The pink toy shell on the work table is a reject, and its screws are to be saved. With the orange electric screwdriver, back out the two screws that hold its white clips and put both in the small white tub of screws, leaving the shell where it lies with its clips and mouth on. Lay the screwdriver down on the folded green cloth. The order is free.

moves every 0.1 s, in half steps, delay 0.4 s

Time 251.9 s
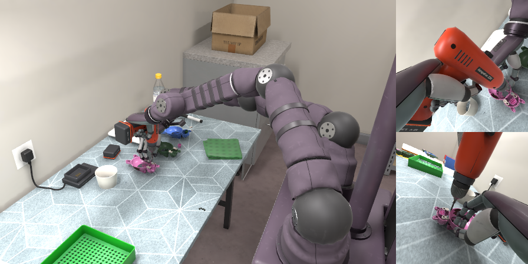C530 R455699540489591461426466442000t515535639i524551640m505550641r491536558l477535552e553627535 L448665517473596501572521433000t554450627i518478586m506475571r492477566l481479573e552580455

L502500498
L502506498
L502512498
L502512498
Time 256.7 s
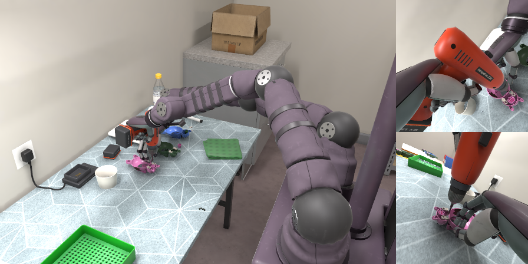C530 R455699539489591461426466442000t514534639i524550640m503549640r491536558l477535552e553627535 L448668517473596501572521433000t554450627i518478586m506475571r492477566l481479573e552582455

Rt502523491
hold
hold
hold
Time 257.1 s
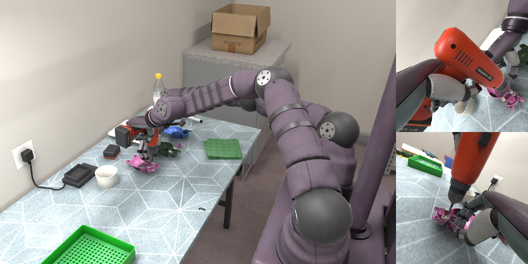C530 R455699540488591461426466442000t516535639i524550640m507549640r491536558l477535552e553627535 L448668517473596501572521433000t554450627i518478586m506475571r492477566l481479573e552582455

hold
Ri497489495m498486492
hold
hold
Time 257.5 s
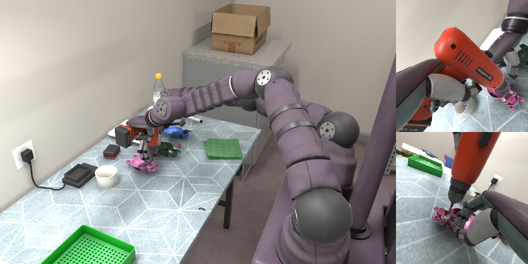C530 R455699540489591461426466442000t516535639i524550640m507549640r491536558l477535552e553627535 L448668517473596501572521433000t554450627i518478586m506475571r492477566l481479573e552582455

hold
hold
hold
Ri497490496m498485492
